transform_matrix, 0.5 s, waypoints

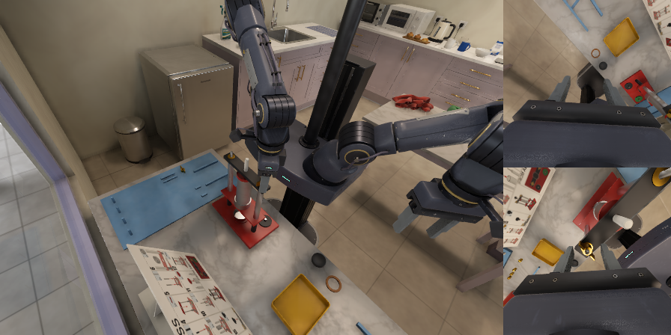R 360 94 288, 0 0 -100, -70 -71 0, 51. L 253 441 365, 0 0 -100, 65 -76 0, 63. Base. Camera 713 362 762, -53 -48 -70, -73 67 9
right matrix: 0.711 -0.704 0.002 0.360 -0.704 -0.711 0.003 0.094 -0.001 -0.003 -1.000 0.288; gripper: 0.051
left matrix: 0.762 0.647 -0.001 0.253 0.647 -0.762 0.000 0.441 -0.001 0.000 -1.000 0.365; gripper: 0.063
base: 0.000 0.000 0.000

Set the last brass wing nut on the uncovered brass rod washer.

right matrix: 0.703 -0.712 -0.001 0.363 -0.712 -0.703 0.000 0.091 -0.001 0.001 -1.000 0.302; gripper: 0.036
left matrix: 0.762 0.647 -0.001 0.253 0.647 -0.762 0.000 0.441 -0.001 -0.001 -1.000 0.365
